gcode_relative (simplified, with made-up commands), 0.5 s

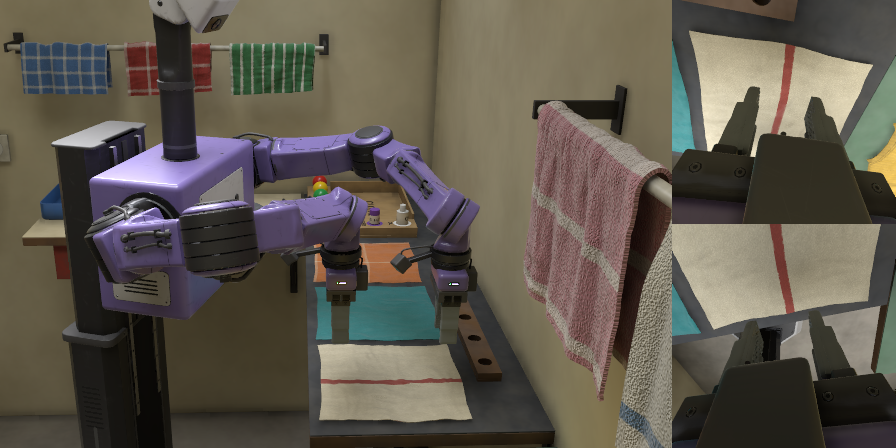R 375 -82 108, 0 -1 -100, 28 -96 1, 48. L 552 -31 107, 0 0 -100, 28 -96 0, 48. Base. Camera 671 -1235 735, -24 91 -34, 97 26 1

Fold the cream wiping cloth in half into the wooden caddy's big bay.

T1 G91 G1 X0.3 Y0.2 Z-49.0
T2 G91 G1 X0.8 Y0.8 Z-49.3
